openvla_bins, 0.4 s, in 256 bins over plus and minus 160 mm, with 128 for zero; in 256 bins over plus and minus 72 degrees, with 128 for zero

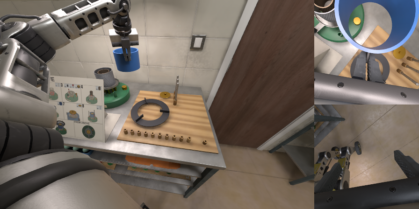R 432 275 88, 0 75 66, 84 36 -41, 110. L -147 -234 524, -10 50 86, 95 -20 22, 6. Base. Head 33 41. Camera 479, 0 -75 -66

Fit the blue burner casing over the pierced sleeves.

128 128 128 128 128 128 255 104 118 135 128 106 109 0 128 128 128 128 128
